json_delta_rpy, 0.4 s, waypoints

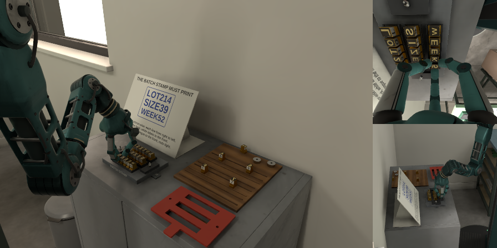R 325 249 946, -1 6 -100, -97 26 2, 14, tips 0 -16 152, 14 8 153, -11 6 151. Base. Camera 89 -520 1426, 49 76 -43, 84 -54 0

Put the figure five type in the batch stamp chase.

{"arm": {"position": {"x": 0.1, "y": -0.2, "z": 0.0}, "rotation": {"roll": 0.0, "pitch": 0.1, "yaw": 0.0}, "grip": 0.10, "thumb": {"thumb_x": 0.0, "thumb_y": -1.3, "thumb_z": 0.2}, "index": {"index_x": 1.1, "index_y": 0.6, "index_z": 0.1}, "middle": {"middle_x": -0.6, "middle_y": 0.6, "middle_z": -0.4}}, "base": {"forward": -0.2, "left": 0.0, "turn_left": 0.0}}
